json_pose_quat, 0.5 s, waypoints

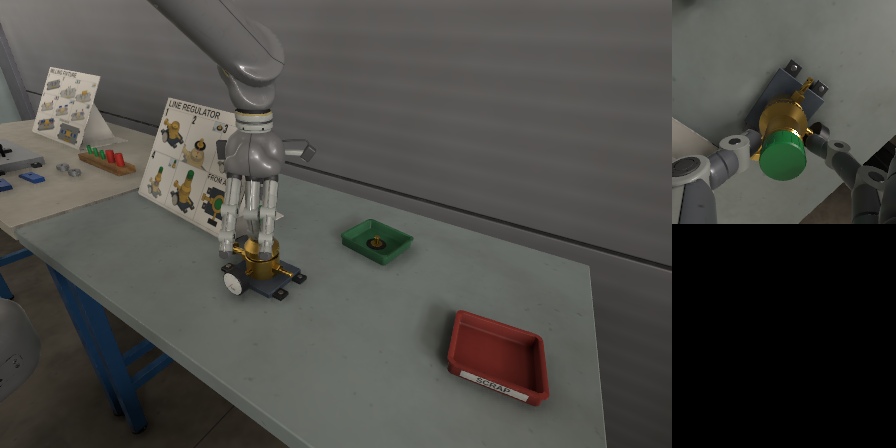R 462 -245 130, 0 0 -100, -97 -23 0, 48, tips 0 -37 176, 30 123 159, 0 35 178, -30 125 157. Base. Camera -55 -491 441, 86 16 -49, 21 -98 5
{"arm": {"position": [0.462, -0.245, 0.130], "rotation": [0.002, -0.784, 0.621, 0.002], "gripper": 0.048, "thumb": [0.000, -0.037, 0.176], "index": [0.030, 0.123, 0.159], "middle": [0.000, 0.035, 0.178], "ring": [-0.030, 0.125, 0.157]}, "base": [0.000, 0.000, 0.000]}

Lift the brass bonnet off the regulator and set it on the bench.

{"arm": {"rotation": [0.001, -0.793, 0.609, 0.002], "gripper": 0.037, "thumb": [0.000, -0.031, 0.176], "index": [0.030, 0.125, 0.156], "middle": [0.000, 0.028, 0.178]}}
